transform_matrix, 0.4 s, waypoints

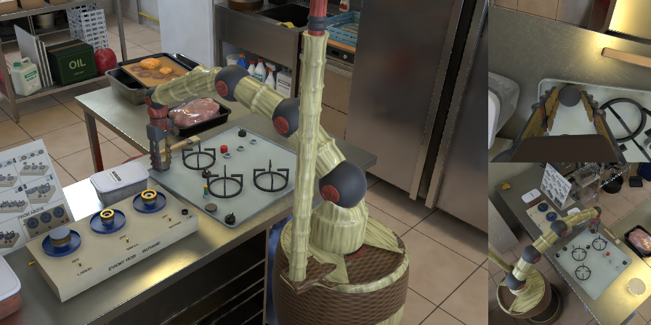R 792 200 913, 0 0 -100, 39 -92 0, 49. Camera -733 832 1960, 70 -46 -54, -55 -84 1
matrix: 0.921 0.389 -0.001 0.792 0.389 -0.921 0.001 0.200 -0.001 -0.001 -1.000 0.913; gripper: 0.049

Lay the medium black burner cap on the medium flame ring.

matrix: 0.937 0.349 0.003 0.768 0.349 -0.937 0.001 0.217 0.003 0.000 -1.000 0.995; gripper: 0.041
